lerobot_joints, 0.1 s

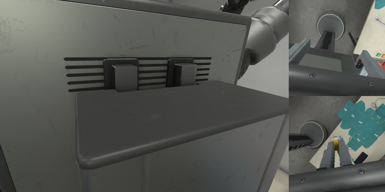R joints 21 134 -14 120 -47 50 81, 337 -473 612, 24 31 -92, 79 -62 0, 11. L joints 162 -3 -103 112 -31 57 -130, 259 -60 640, 0 0 -100, 0 -100 0, 110. Torso joints 912. Base. Camera -210 85 653, 86 -39 -32, -41 -91 3
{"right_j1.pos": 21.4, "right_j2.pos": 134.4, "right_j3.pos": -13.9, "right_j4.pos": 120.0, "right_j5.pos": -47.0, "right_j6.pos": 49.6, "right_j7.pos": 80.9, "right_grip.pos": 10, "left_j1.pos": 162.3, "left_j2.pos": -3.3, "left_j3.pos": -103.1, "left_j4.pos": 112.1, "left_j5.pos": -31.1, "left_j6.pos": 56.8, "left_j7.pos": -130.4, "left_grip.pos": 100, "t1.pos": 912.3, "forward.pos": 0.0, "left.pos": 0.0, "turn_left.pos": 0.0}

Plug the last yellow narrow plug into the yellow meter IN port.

{"right_j1.pos": 19.1, "right_j2.pos": 134.1, "right_j3.pos": -2.8, "right_j4.pos": 127.5, "right_j5.pos": -47.2, "right_j6.pos": 44.3, "right_j7.pos": 100.9, "right_grip.pos": 0, "left_j1.pos": 162.2, "left_j2.pos": -3.3, "left_j3.pos": -103.1, "left_j4.pos": 112.1, "left_j5.pos": -31.1, "left_j6.pos": 56.6, "left_j7.pos": -130.3, "left_grip.pos": 100, "t1.pos": 913.0, "forward.pos": 0.0, "left.pos": 0.0, "turn_left.pos": 0.0}
